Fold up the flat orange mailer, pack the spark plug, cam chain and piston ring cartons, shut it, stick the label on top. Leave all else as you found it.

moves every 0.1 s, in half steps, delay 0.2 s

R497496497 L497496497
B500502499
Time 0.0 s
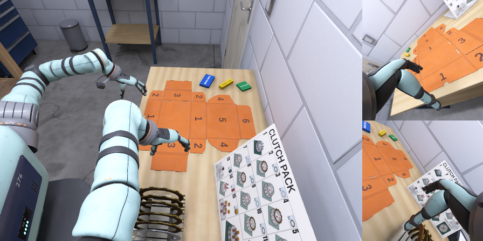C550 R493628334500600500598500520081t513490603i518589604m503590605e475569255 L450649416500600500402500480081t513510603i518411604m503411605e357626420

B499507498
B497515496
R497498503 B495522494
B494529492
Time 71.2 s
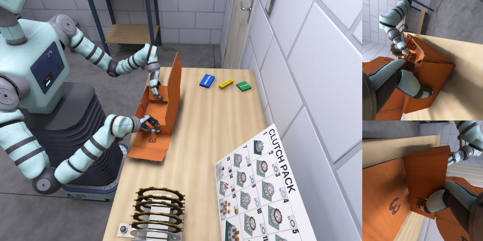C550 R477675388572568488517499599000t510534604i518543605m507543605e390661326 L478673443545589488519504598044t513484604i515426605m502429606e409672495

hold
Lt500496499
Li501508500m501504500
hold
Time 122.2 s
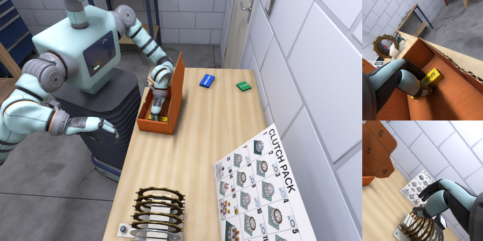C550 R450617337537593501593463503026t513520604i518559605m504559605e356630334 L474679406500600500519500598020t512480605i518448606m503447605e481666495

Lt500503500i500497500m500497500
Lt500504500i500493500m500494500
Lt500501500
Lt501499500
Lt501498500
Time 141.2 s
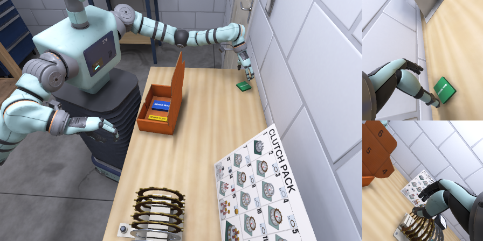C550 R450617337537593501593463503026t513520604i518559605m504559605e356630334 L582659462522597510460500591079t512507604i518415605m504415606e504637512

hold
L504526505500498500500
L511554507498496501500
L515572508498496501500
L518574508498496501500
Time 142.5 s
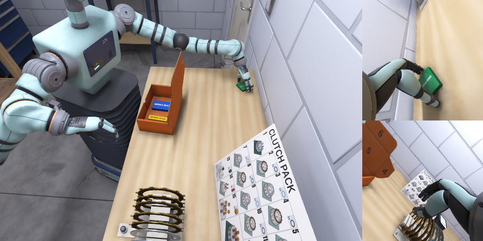C550 R450617337537593501593463503026t513520604i518559605m504559605e356630334 L587680464520597509457500590079t512506604i518415605m504415606e502640508

Lt500496500i500504500m500505500
Lt500496500i500504500m500506501
Lt500495500i500504500
Li500503500m500505500
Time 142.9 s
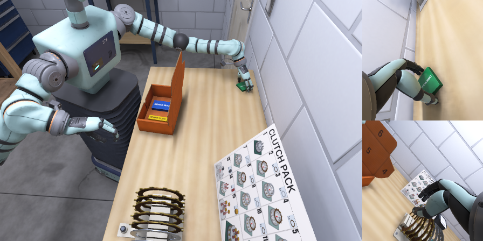C550 R450617337537593501593463503026t513520604i518559605m504559605e356630334 L587680464520597509457500590069t512501605i518419606m504420605e502640508

Lt500496500i500503500m500505500
Lt500495500i500503500m500505500
Li500503500m500505500
Lt500501500i500503500m500500499
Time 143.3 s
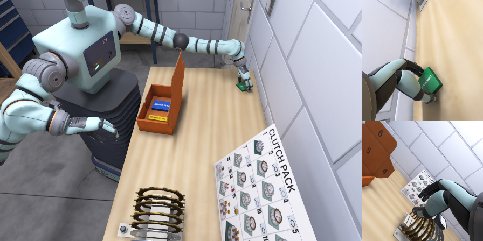C550 R450617337537593501593463503026t513520604i518559605m504559605e356630334 L587680464520597509457500590059t513496605i517423606m504427605e502640508

Lt500501500i500503500
Li500503500
Li500503500
Li500504500m500500501
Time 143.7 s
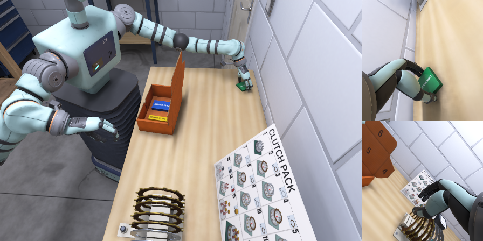C550 R450617337537593501593463503026t513520604i518559605m504559605e356630334 L587680464520597509457500590057t513497605i517427606m504427605e502640508

Lt500498500i500499500
Lt500493500i500501500m500502500
Lt501489500i500504500m500504500
Li500506500
Lt500491500i500507500m500505500
Lt500491500
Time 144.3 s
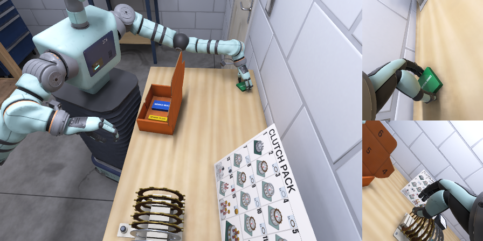C550 R450617337537593501593463503026t513520604i518559605m504559605e356630334 L587680464520597509457500590054t513494605i517428606m504427605e502640508

hold
Lm500504499
hold
hold
L497496500
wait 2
L497496503
hold
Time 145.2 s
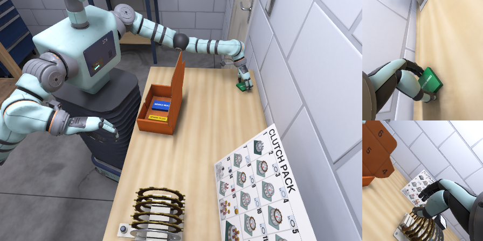C550 R450617337537593501593463503026t513520604i518559605m504559605e356630334 L587680464520597509457500590053t513495605i518429606m504428605e502640508

hold
L497472503
L497442503
L497416503500502500500
L493400501500506500500
L475398505500514500500
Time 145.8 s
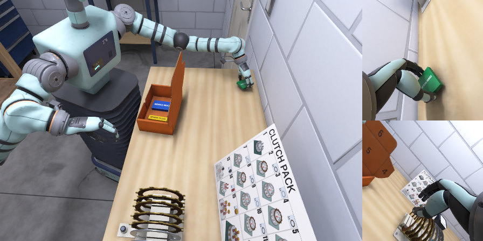C550 R450617337537593501593463503026t513520604i518559605m504559605e356630334 L587674464520597509457500590053t513495605i518429606m504428605e503639509

L455406509500522500500
L428436514501526502500
L405464515501526502500
L394484517498526501500
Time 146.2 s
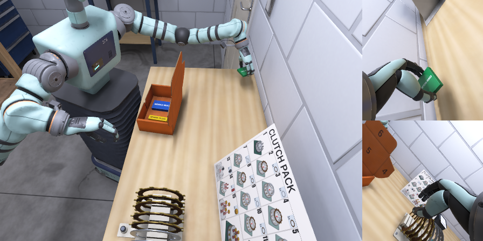C550 R450617337537593501593463503026t513520604i518559605m504559605e356630334 L582654465522597508466500594053t513495605i518429606m504428605e505634513

L391496520498526501500
L391500520500528503500
L391500517501528504500e467526554
L391500517500528503500e466522550
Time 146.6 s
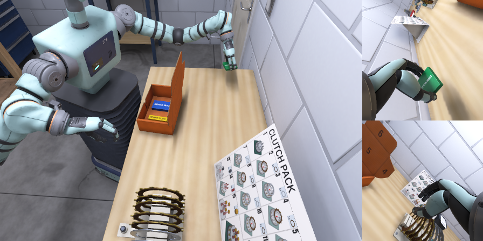C550 R450617337537593501593463503026t513520604i518559605m504559605e356630334 L560649468524597504484500599053t513495605i518429606m504428605e499643527

L391500517500528503500e466516553
L390500516501526504500e468510551
L391500517501526504500e466508550
L391500517498520504500e465508548
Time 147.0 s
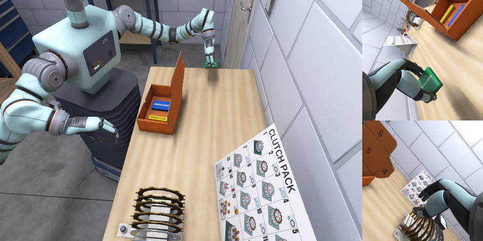C550 R450617337537593501593463503026t513520604i518559605m504559605e356630334 L537649472524597499505500600053t513495605i518429606m504428605e491648539

L391500514498512504500e464506547
L390500504e469504537
L393498489e481502521
L405498460e508500491
